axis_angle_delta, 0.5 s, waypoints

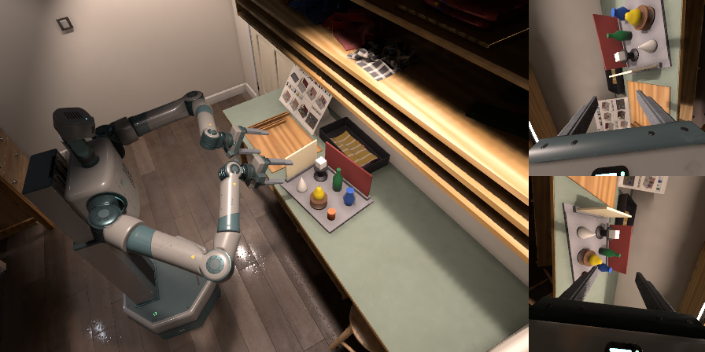R 758 -179 302, 85 13 -52, 51 8 86, 89. L 724 32 304, 85 13 -51, -50 -8 -86, 91. Base. Camera 507 -1048 1318, 12 65 -75, 95 -31 -11

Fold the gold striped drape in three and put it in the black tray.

right position: 0.3 0.1 -0.2; rotation: -0.19 0.98 0.01 0.1
left position: 0.3 0.1 -0.2; rotation: -0.15 0.99 -0.04 0.1
base: -2.1 -0.6 0.0
